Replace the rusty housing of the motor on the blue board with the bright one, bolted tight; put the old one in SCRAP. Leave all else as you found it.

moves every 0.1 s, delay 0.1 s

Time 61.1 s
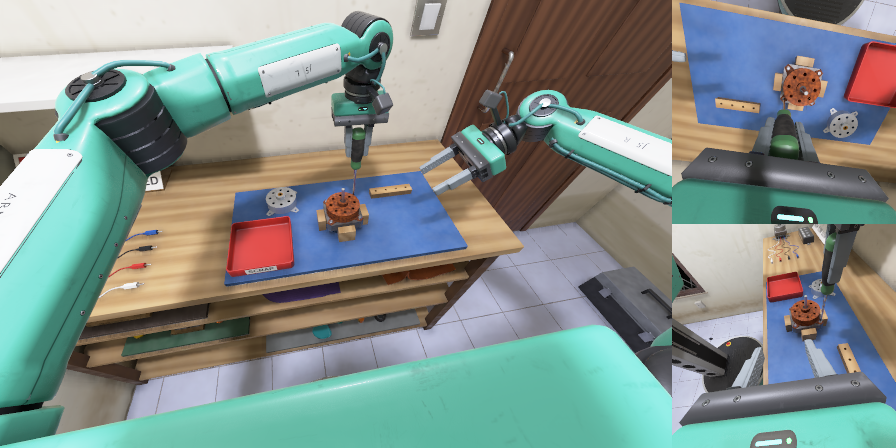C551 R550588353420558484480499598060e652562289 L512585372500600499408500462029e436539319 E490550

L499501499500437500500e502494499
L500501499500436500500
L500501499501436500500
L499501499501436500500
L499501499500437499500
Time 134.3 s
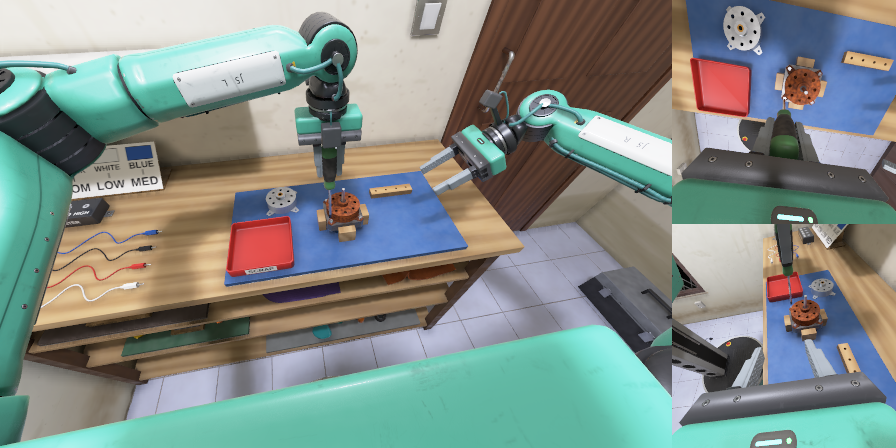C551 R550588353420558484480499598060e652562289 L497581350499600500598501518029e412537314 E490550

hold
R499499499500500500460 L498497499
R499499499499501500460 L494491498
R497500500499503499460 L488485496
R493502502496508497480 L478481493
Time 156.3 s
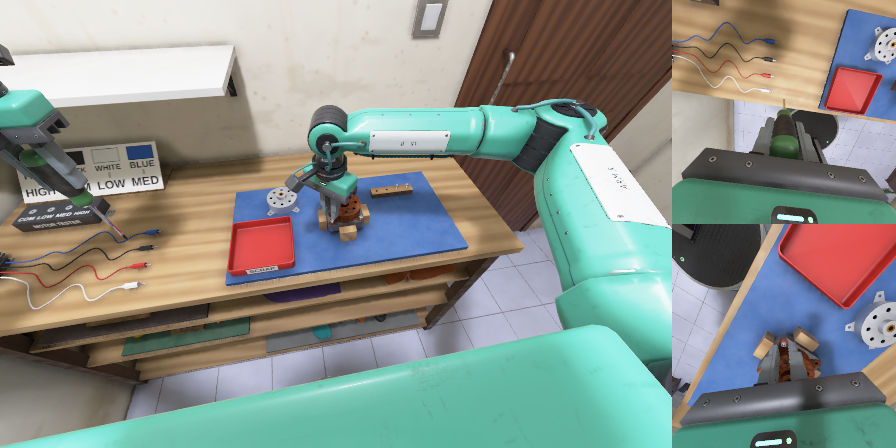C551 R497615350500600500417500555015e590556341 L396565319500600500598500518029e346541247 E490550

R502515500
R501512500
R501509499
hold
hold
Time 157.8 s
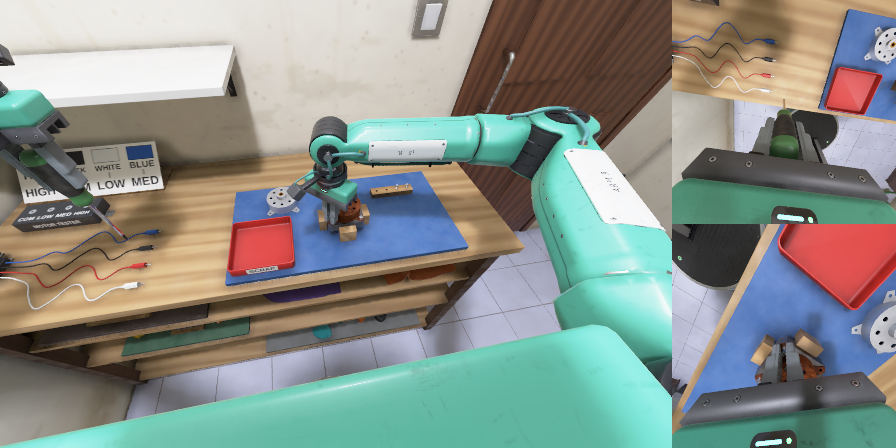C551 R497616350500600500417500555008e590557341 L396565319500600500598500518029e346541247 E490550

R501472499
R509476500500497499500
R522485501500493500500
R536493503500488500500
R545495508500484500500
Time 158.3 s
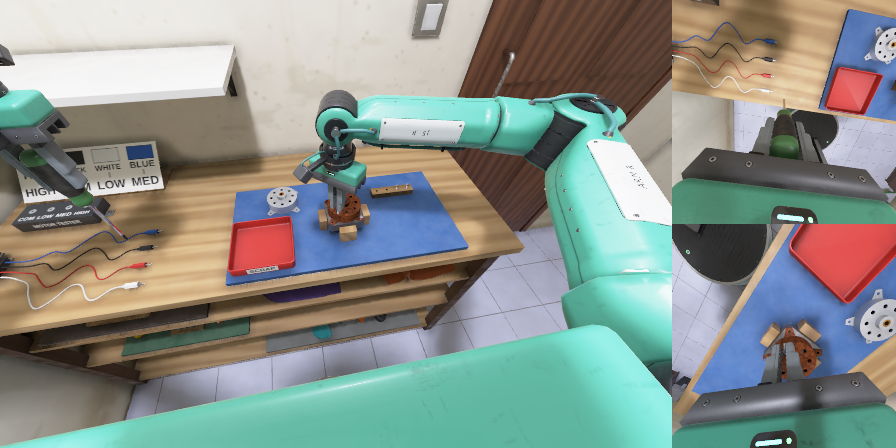C551 R505606351500600500412500547008e598553339 L397565319500600500598500518029e346541247 E490550

R546496518500482500500
R541497529500481500500e529500486
R535501537500481500500e519500490
R531505542500481499500
R528512544500481499500
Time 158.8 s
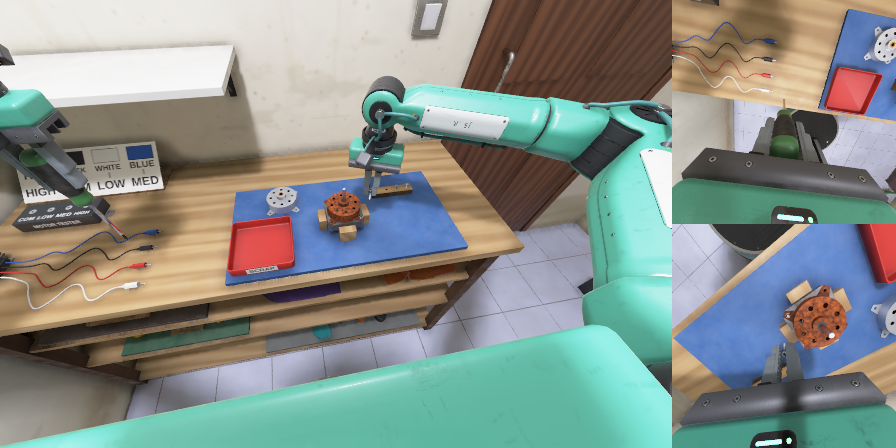C551 R524606367500600499401500515008e611553333 L396565319500600500598500518029e346541247 E490550

R527518543501481500500
R526522540501482500500
R524523537501483500500
R519520530501486500500
R513515520501490500500
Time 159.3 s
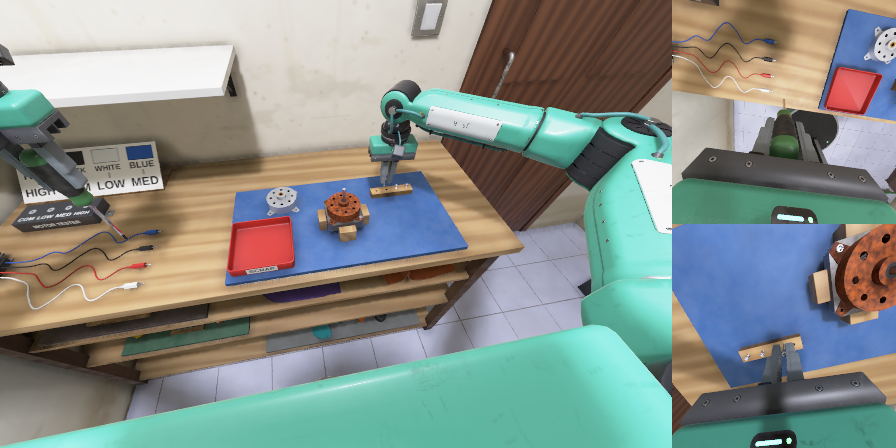C551 R536617387500600500401500485008e612559332 L396565319499600500598500518029e346541247 E490550

R507509510501495500500
R503503503
hold
R500499499
hold
hold
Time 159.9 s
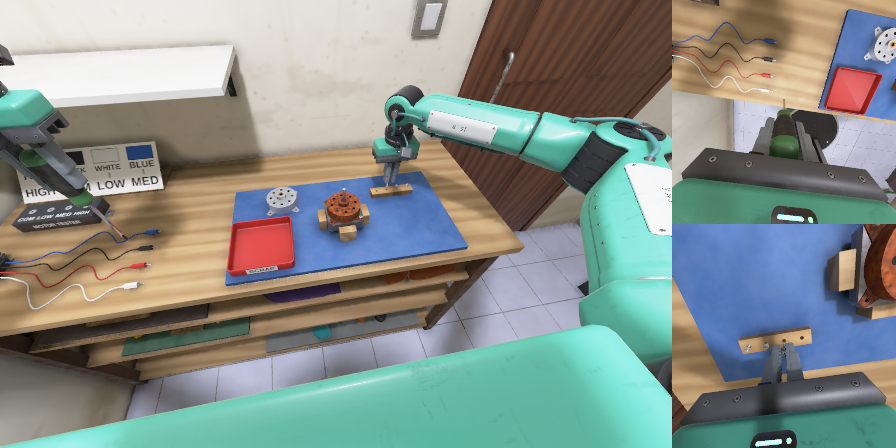C551 R538620390500600500402500481008e612560332 L396565319499600500598500518029e346541247 E490550

R500502499
R501505498500499500500
R501507498
R501506499
R500506499
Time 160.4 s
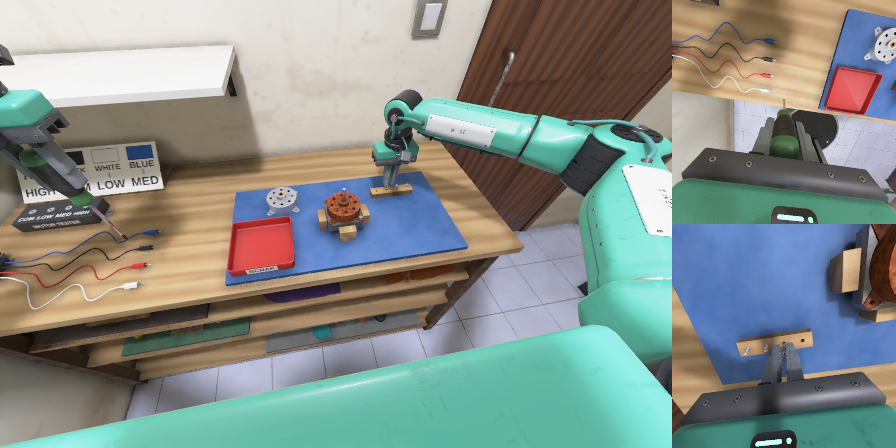C551 R538622390500600500402500480008e612561332 L396565319499600500598500518029e346541247 E490550

R501507499
R501510499
R501511499
R500507499
hold
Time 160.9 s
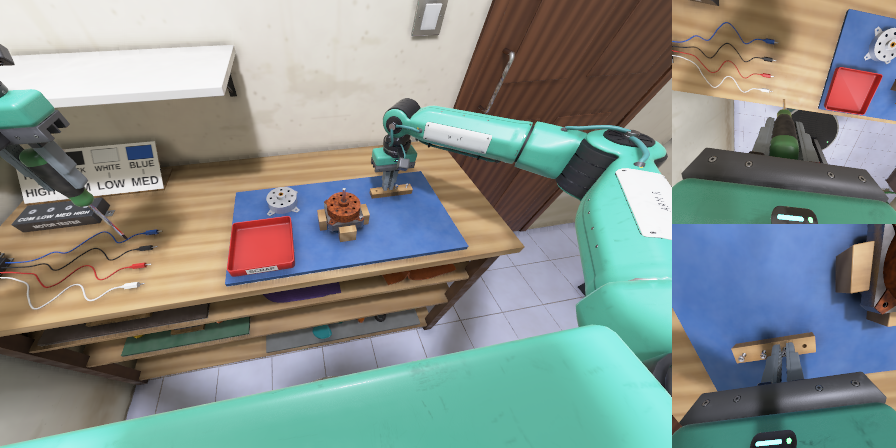C551 R538627390500600500402500480008e611563332 L396565319499600500598500518029e346541247 E490550

hold
hold
hold
hold
hold
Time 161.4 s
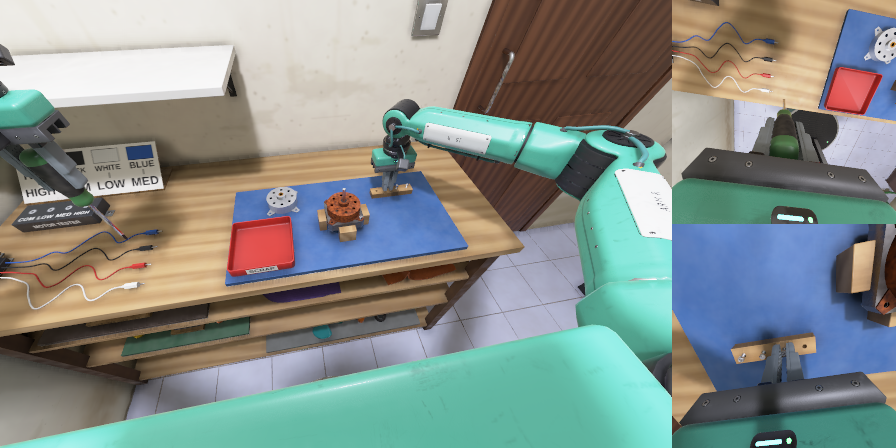C551 R538627390500600500402500480008e611563332 L396565319499600500598500518029e346541247 E490550

hold
hold
hold
R501500499500500500510
R501500500500500500507
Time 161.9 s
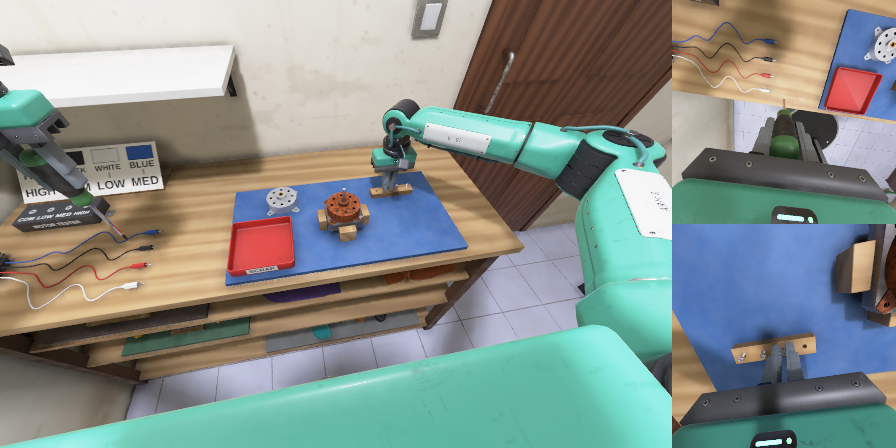C551 R538627390500600500402500480009e611563332 L396565319499600500598500518029e346541247 E490550

hold
hold
R500497499
R500493499
R501487499
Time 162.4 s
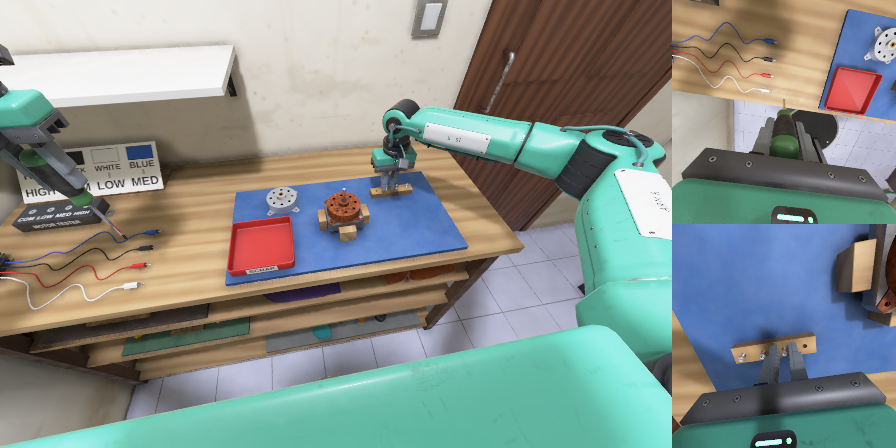C551 R538626390500600500402500480015e611563332 L396565319499600500598500518029e346541247 E490550

R501481499
R499477496500499500500
R492479486500492500500e499489501
R485481475500484500500
R479481464500477500500
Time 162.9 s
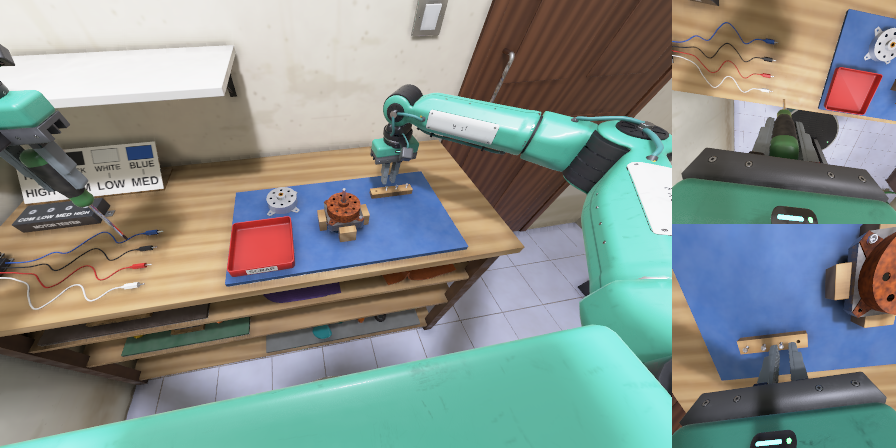C551 R535617385500600500405500469015e612558332 L396565319499600500598500518029e346541247 E490550

R475480458499474500500
R472483455499472500500
R472489454500471500500
R474497455500473500500
R477502460499476500500
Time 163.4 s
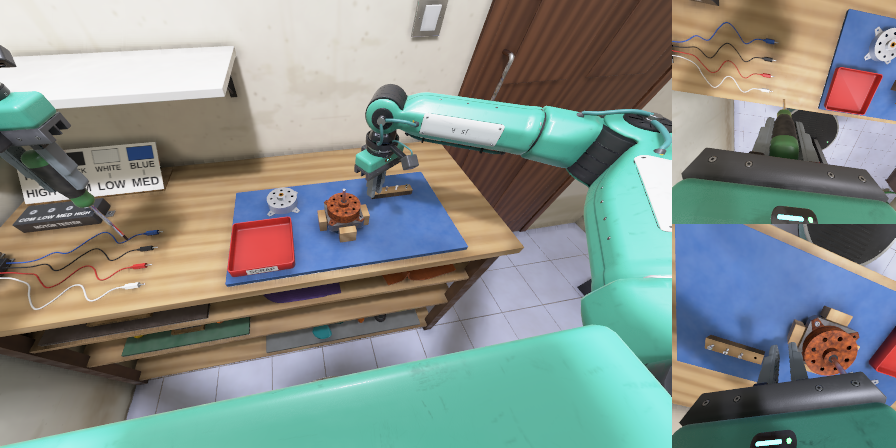C551 R522611363501600501431501428015e610556333 L396565319500600500598500518029e346542247 E490550

R483506471499483501500
R489506482499489501500
R496504491
hold
hold
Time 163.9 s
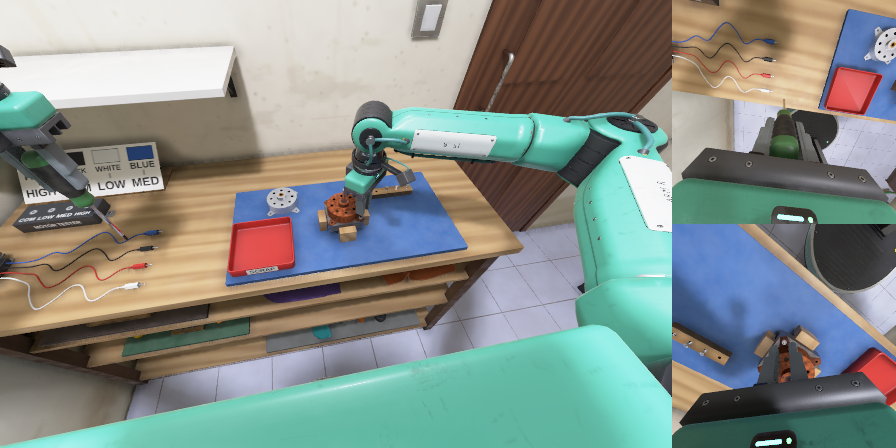C551 R517613354500600500445500416015e608558334 L396565319500600500598500518029e346542247 E490550

hold
hold
R501505499e499500501
R501512499
R501515499501500500500
R501515499
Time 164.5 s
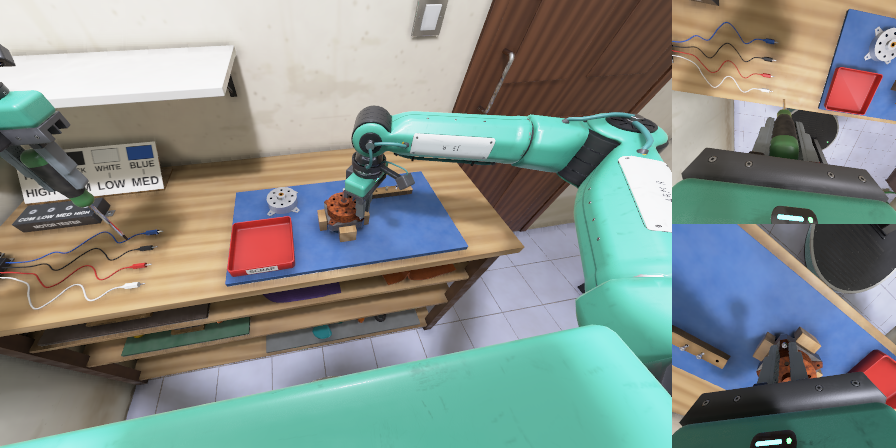C551 R517617354500600500445500417015e608558334 L396565319500600500598500518029e346541247 E490550

R501512499
R501509499
R500505499
hold
hold
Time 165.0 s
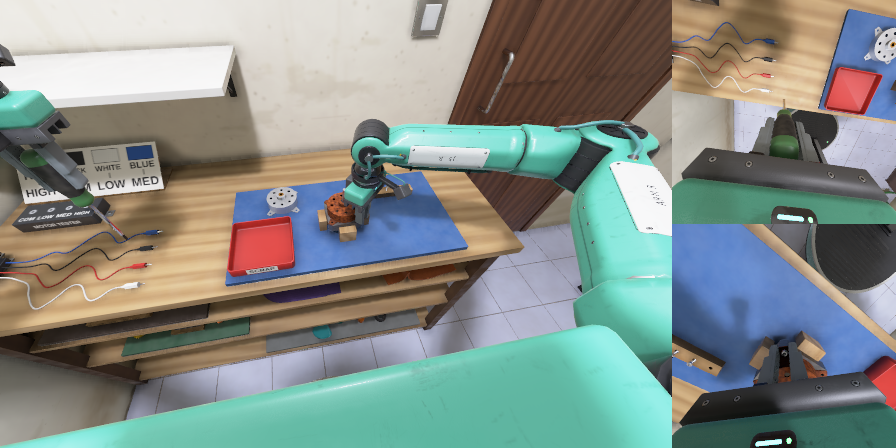C551 R517621354500600500445500417015e608561334 L396565319500600500598500518029e346541247 E490550

hold
R501499499500500500485
hold
hold
hold
R501496499
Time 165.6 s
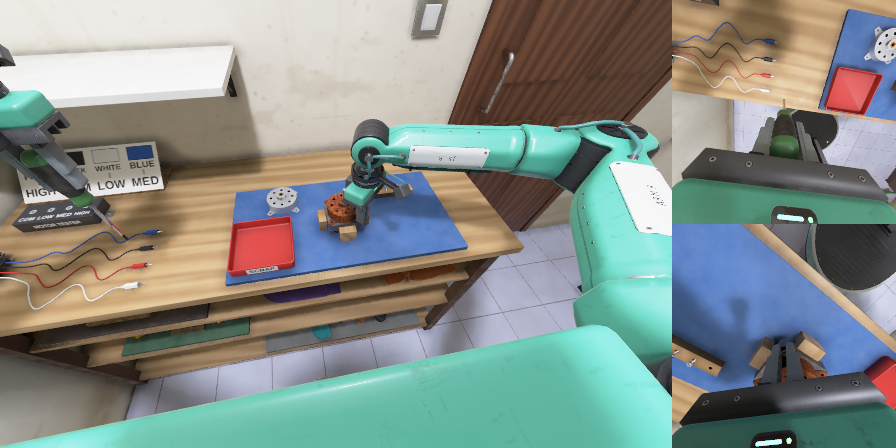C551 R517621354500600500445500417008e608561334 L396565319500600500598500518029e346541247 E490550

R501492499
R501486500
R500481500
R500476499
R501472499
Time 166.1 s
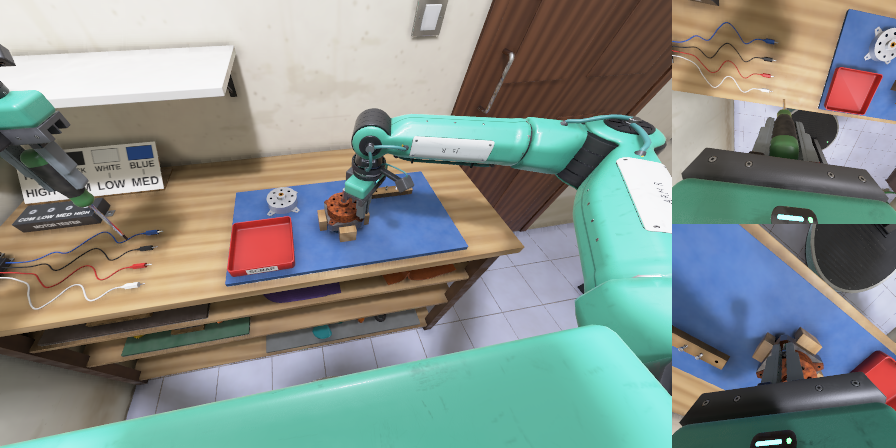C551 R517614354500600500445500417008e608557334 L396565319500600500598500518029e346541247 E490550

R502476503500506500500
R505486508500516500500
R506495515500526500500e500496500
R509498520500535500500e499495500
R509497523500540500500
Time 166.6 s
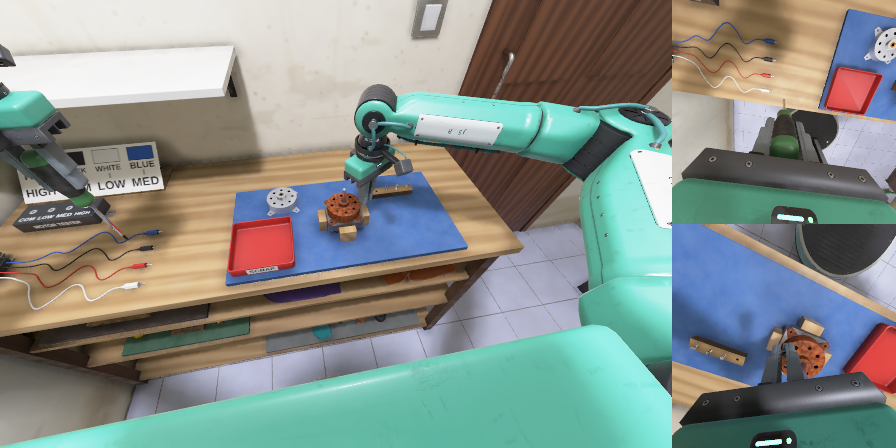C551 R519607360500600500420500440008e608553334 L396565319499600500598500518029e346541247 E490550

R510497524501542500500
R510497524501542500500
R510499523501543500500
R510502523500543500500
R509506522500543500500
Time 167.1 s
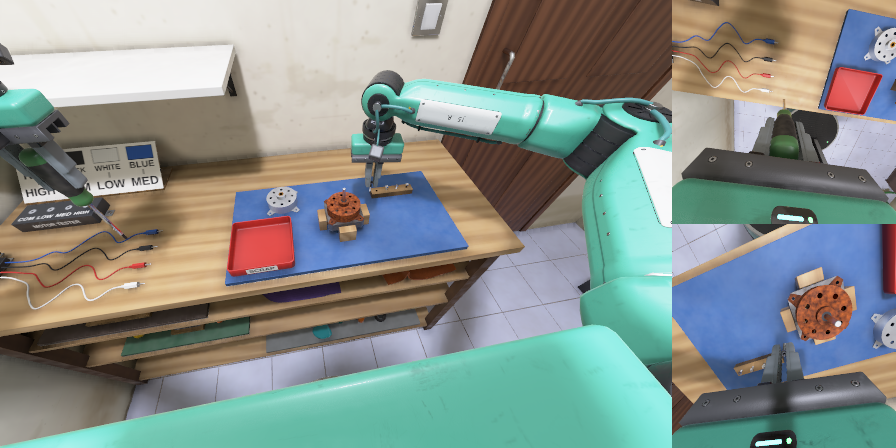C551 R523606372500600500401500513008e608553334 L396564319499600500598500518029e346541247 E490550

R509510521501543500500
R508513519501543500500e496502502
R508515519501543500500
R508515519501543500500
R507514518501540500500
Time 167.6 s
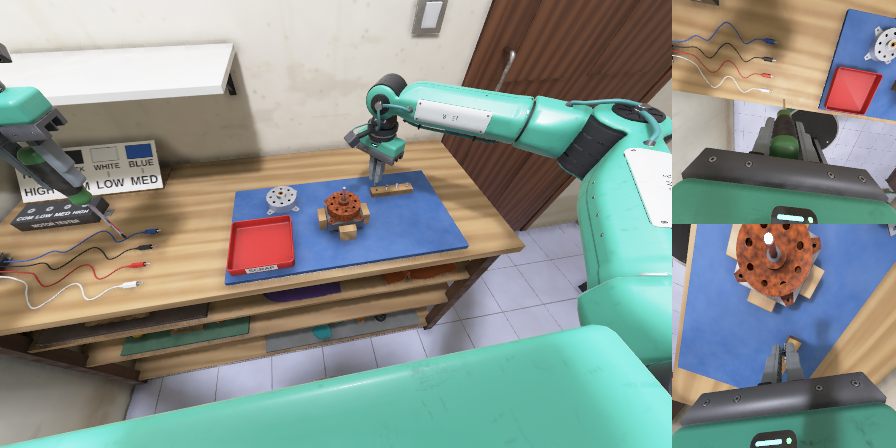C551 R527612383500600500438500579008e607555335 L396564319500600500598500518029e346541247 E490550

R507514516500537500500
R506512512500529500500
R504510508501520500500
R503506504501511500500
hold
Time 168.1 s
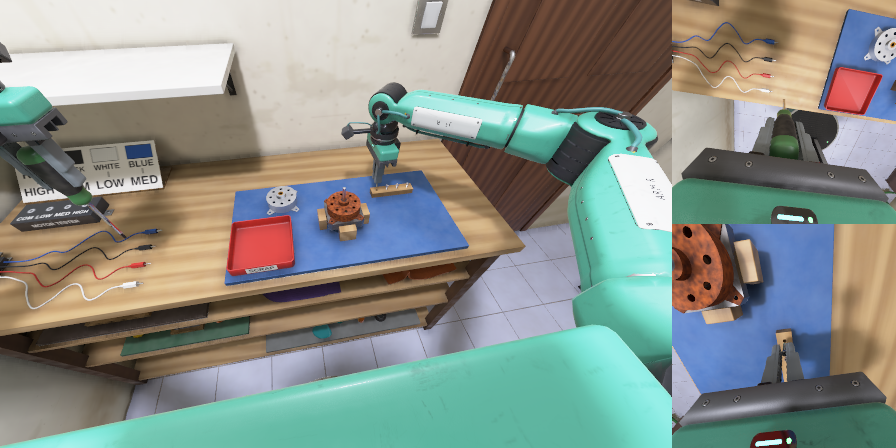C551 R529619390501600500480500598008e605558335 L396564318500600500598500518029e346541247 E490550

hold
hold
R501503499
R501506498500500501500
R501507498
R501505499
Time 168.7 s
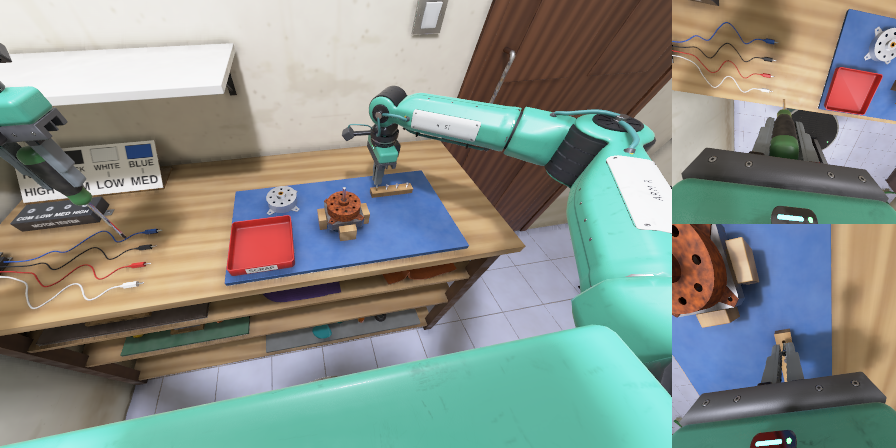C551 R529621389500600500480500598008e606559335 L396564319500600500598500518029e346541247 E490550

R501506499
R500508499
R500511499
R501511499
R501507499
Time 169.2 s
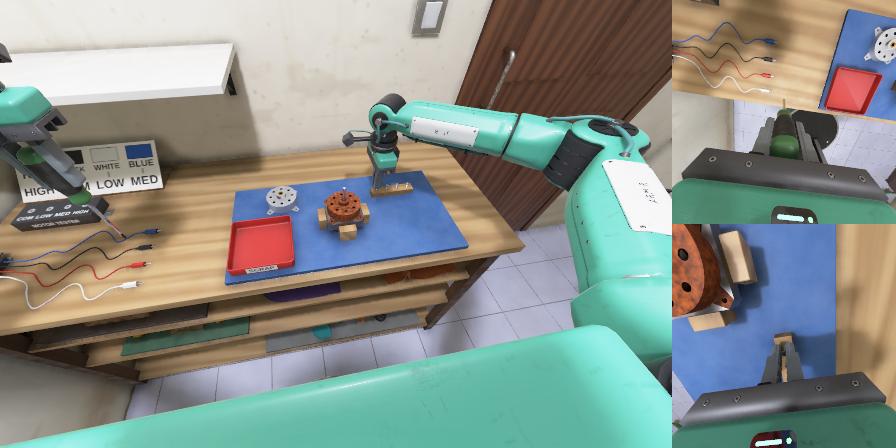C551 R529625389500600500480500598008e605561335 L396564319500600500598500518029e346541247 E490550

hold
hold
R501500499500500500540
R501500499500500500540
R501500499500500500540
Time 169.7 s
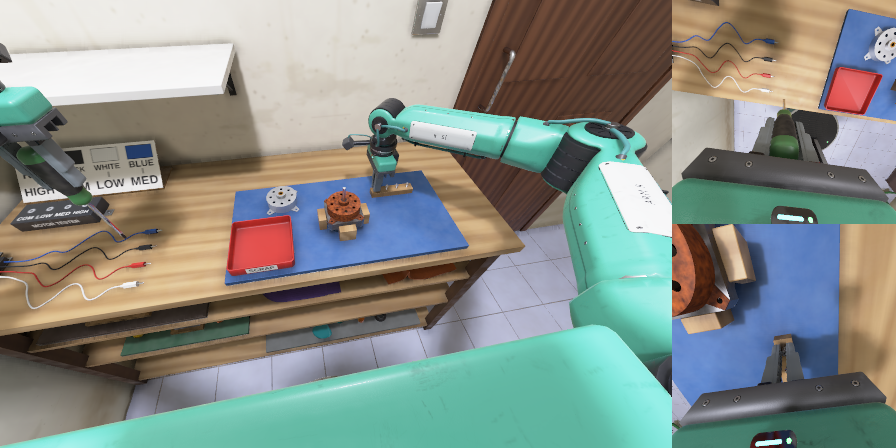C551 R529626389500600500480500598020e605561335 L396564319500600500598500518029e346541248 E490550

R500499499500500500540
R500498499500500500540
R500498499500500500538
hold
hold
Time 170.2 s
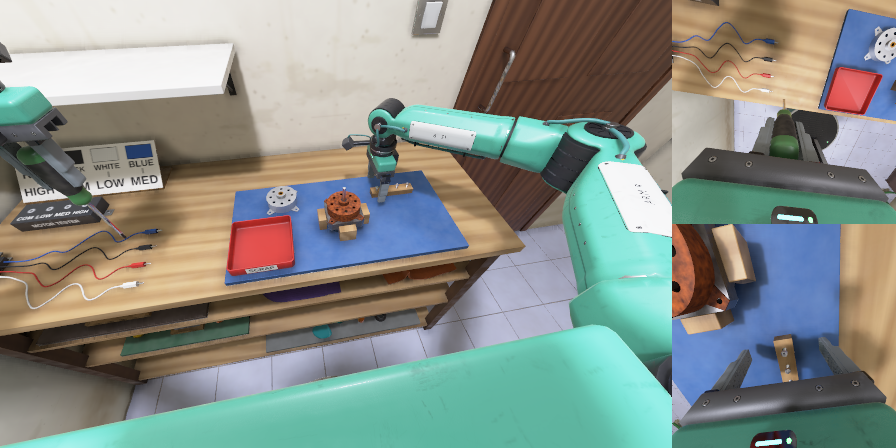C551 R529626389500600500480500598108e605561335 L396564319500600500598500518029e346541247 E490550

R501496499
R501491499
R501483499
R501476499
R498474497
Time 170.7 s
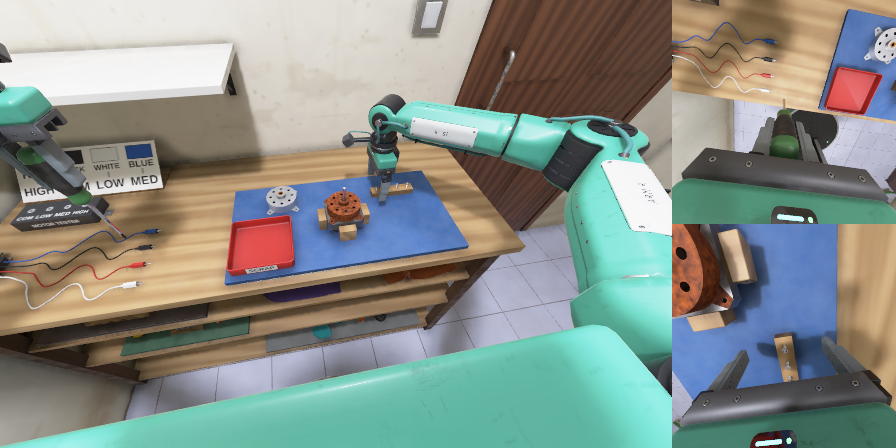C551 R529622389500600500480500598108e606559335 L396564318500600500598500518029e346541247 E490550

R493475492
R487473486
R483468481
R480468477e494483502
R477473473
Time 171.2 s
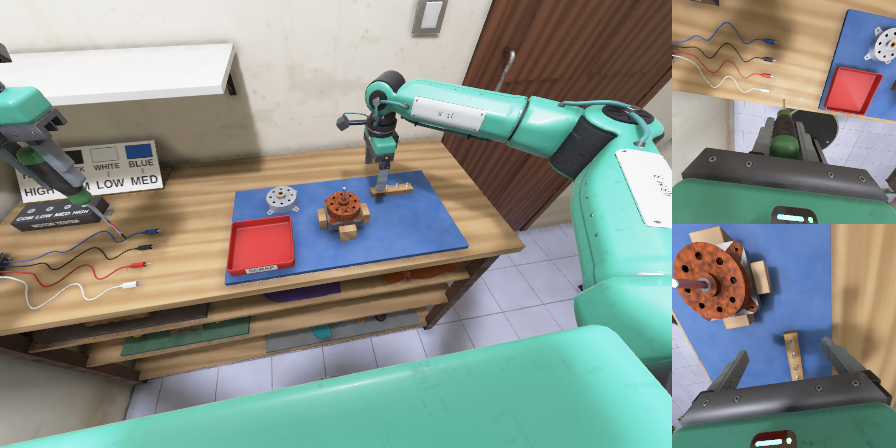C551 R524607383500600500480500598108e604552336 L396564318499600500598500518029e346541247 E490550

R474481471
R471490468
R472496468
R475501471
R481503477
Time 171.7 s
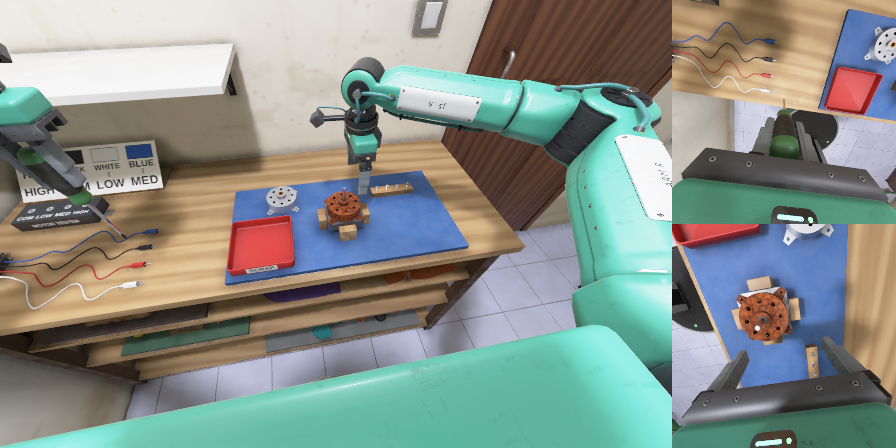C551 R510601368500600500480500598108e598549338 L396564319500600500598500518029e346541247 E490550

R486505483
R492504490
hold
hold
hold
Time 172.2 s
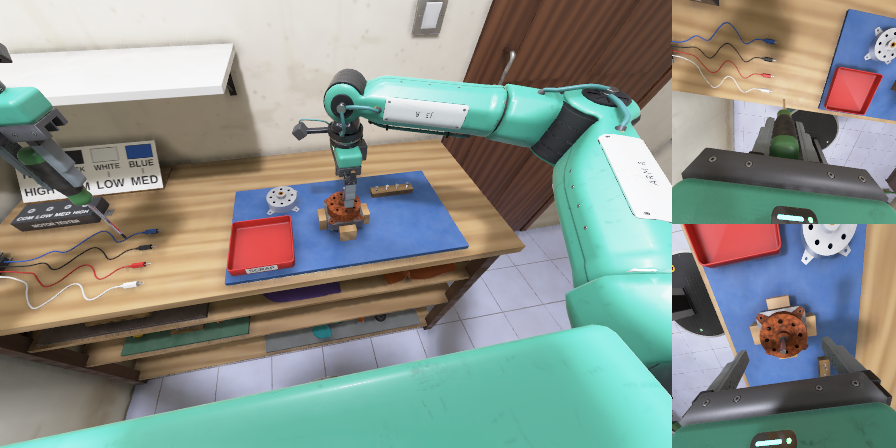C551 R505603362500600500480500598108e595550339 L396564319500600500598500518029e346541247 E490550

R501500499
hold
hold
R502500499
hold
hold
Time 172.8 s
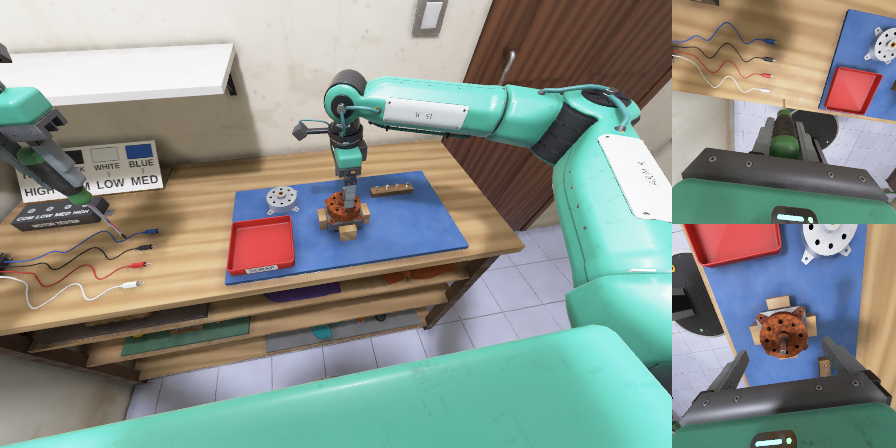C551 R505603362500600500480500598108e595550339 L396564319500600500598500518029e346541247 E490550

hold
R501506499
R501513499
R501520498
R501522498
R502522499
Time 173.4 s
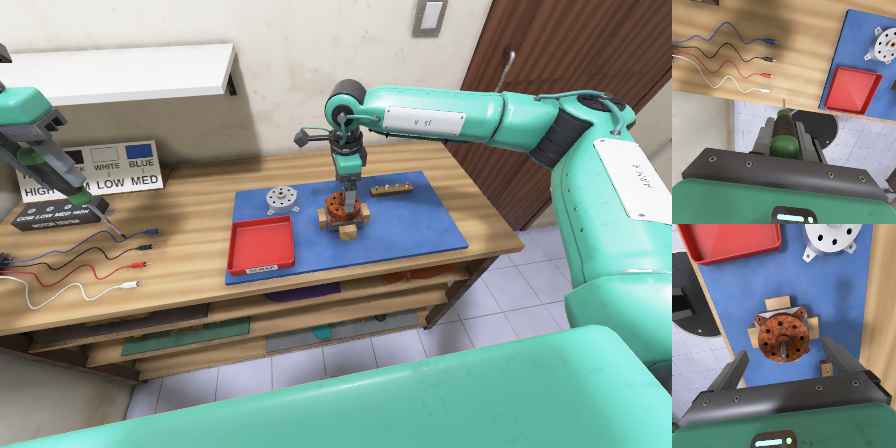C551 R505609362500600500480500598108e595554339 L396564319500600500598500518029e346541247 E490550

R501521499
R501518499
R501513499
R501507499
hold
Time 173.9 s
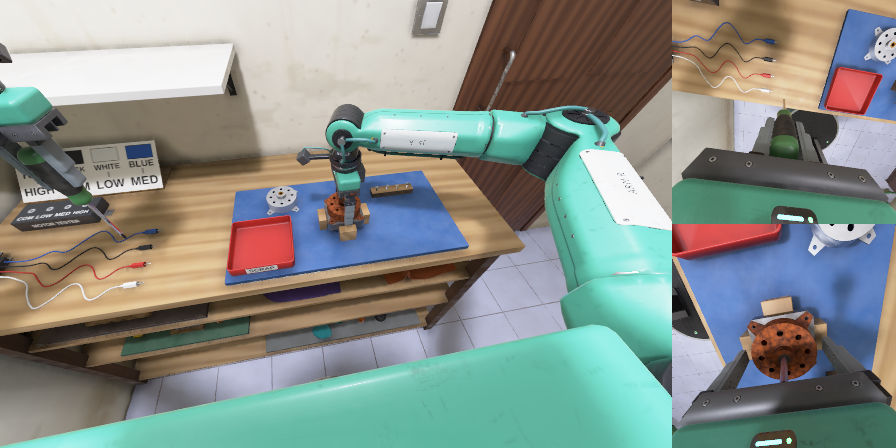C551 R505619361500600500480500598108e595558339 L396564319500600500598500518029e346541247 E490550

hold
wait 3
R501498500
hold
hold
hold
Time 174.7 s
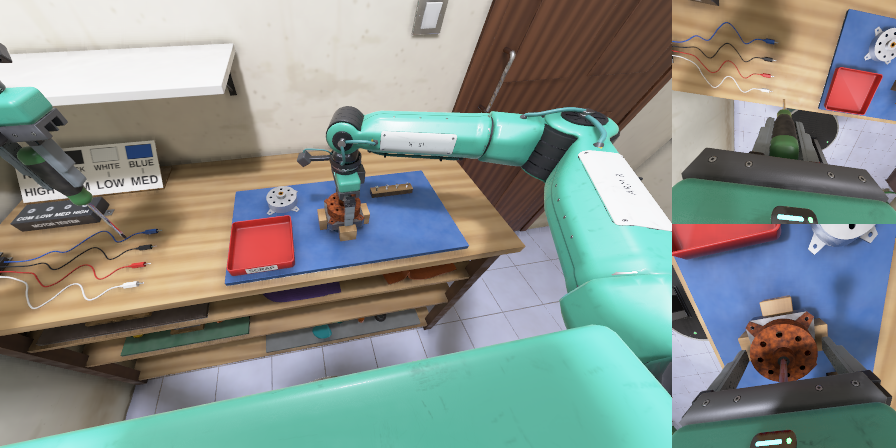C551 R505619362500600500480500598108e595558339 L396564319500600500598500518029e346541247 E490550

R501499499500501500462
hold
hold
hold
hold
hold
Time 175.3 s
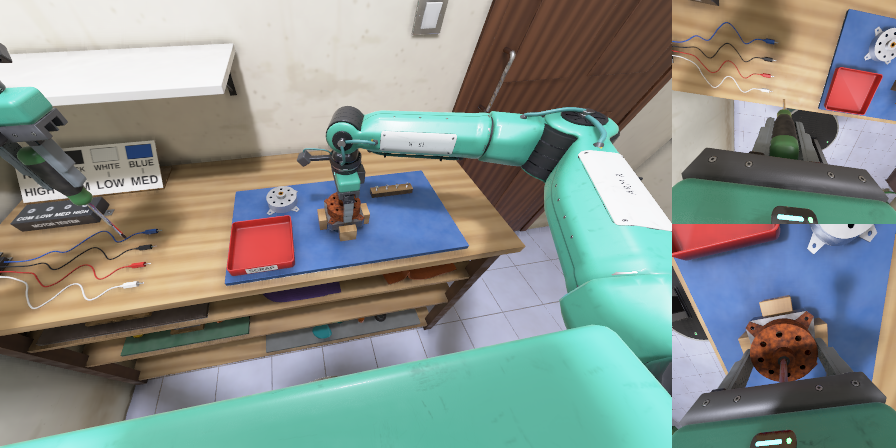C551 R505619362500600500481500598087e595558339 L396564319500600500598500518029e346541247 E490550

R501498499
R501495499
R501490499
R501484499e500491500
R501479499e500489500
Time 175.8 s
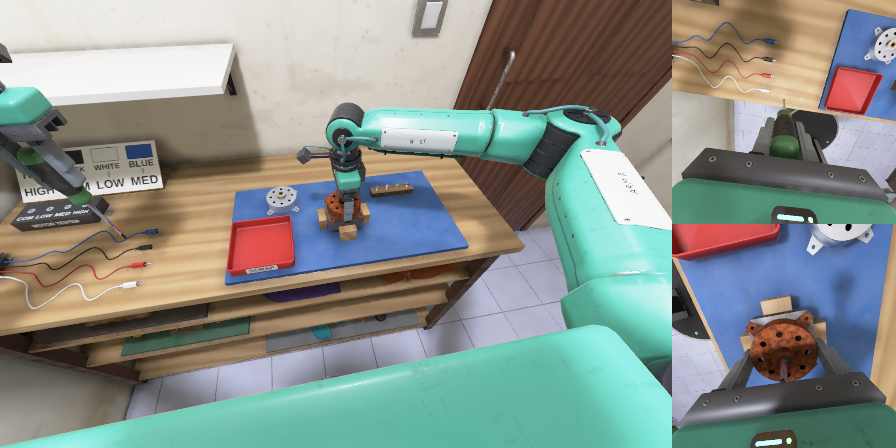C551 R505616362500600500481500598087e596556339 L396564319500600500598500518029e346541247 E490550

R501474499e499487500
R501471499e499488500
R500469500e498486500
R501471500e497485500
R501476499
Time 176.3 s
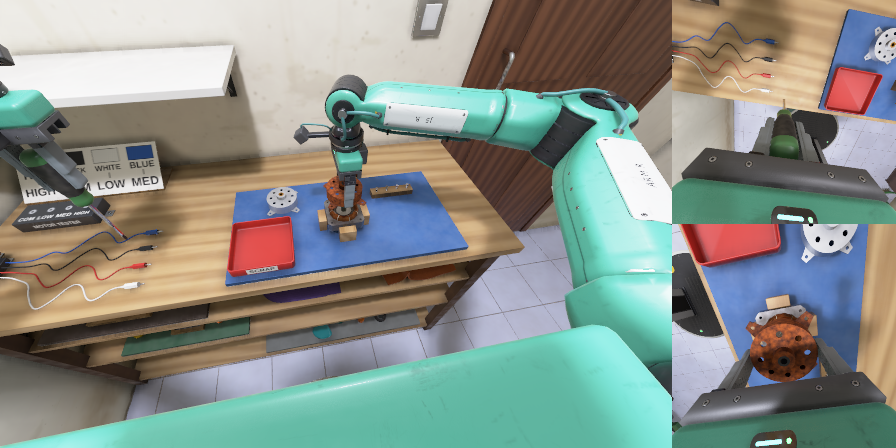C551 R505602362500600500481500598087e596549339 L396565319500600500598500518029e346541247 E490550

R501483499
R501492499
hold
hold
R488499494
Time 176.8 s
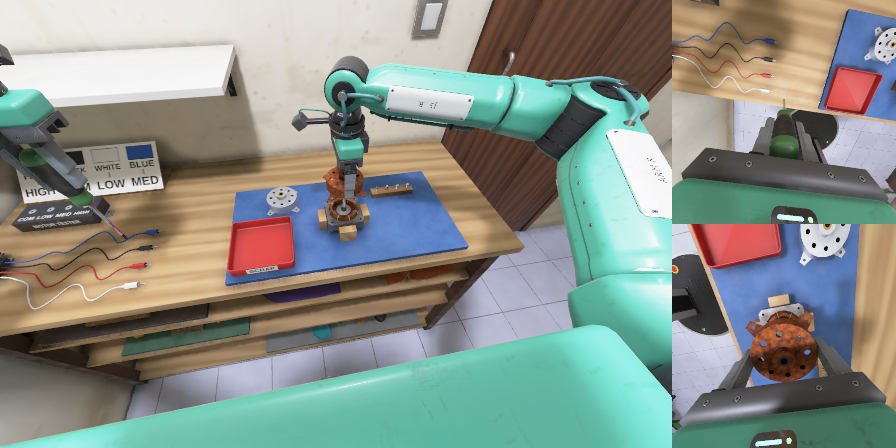C551 R505598362500600500481500598087e595547339 L396565319500600500598500518029e346541247 E490550

R474499488
R462499483501499500500
R456500480
R453503478
R452508478
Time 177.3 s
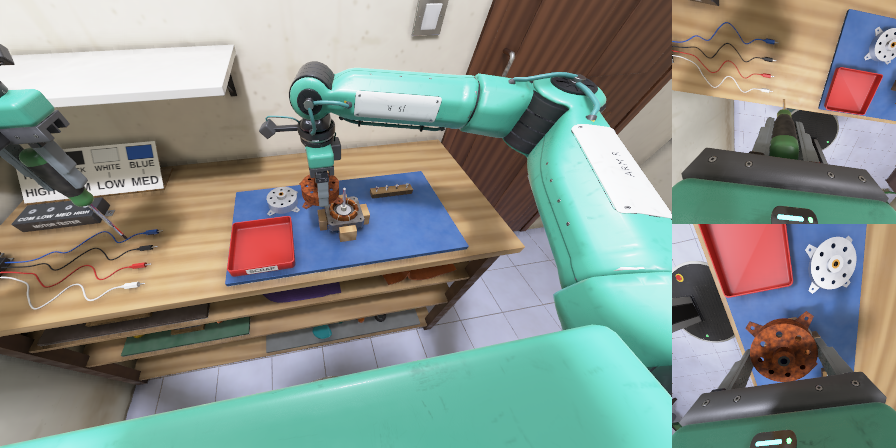C551 R486599353501600500480500598087e579547343 L397565319500600500598500518029e346541247 E490550

R454516479
R456522480
R459527481
R461529483
R467529485500500501500
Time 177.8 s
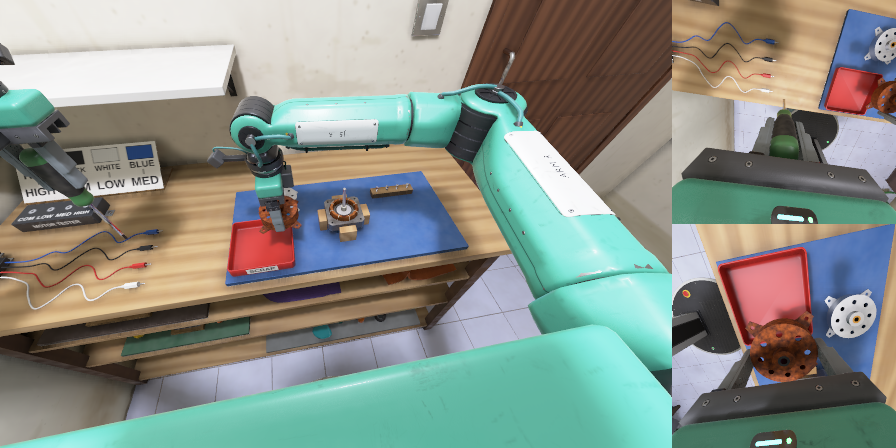C551 R463611343501600500480500598087e556553344 L397565319500600500598500518029e346541247 E490550

R472527487
R481522490
R487516493
R495508496
hold
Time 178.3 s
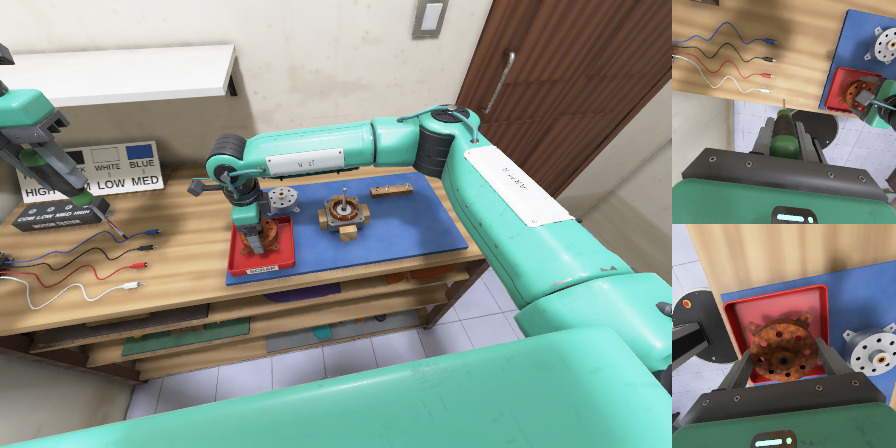C551 R453622338500600500480500598087e546559343 L397565319500600500598500518029e346541248 E490550

R501499499
hold
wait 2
R501504500
R501511500
R501516499
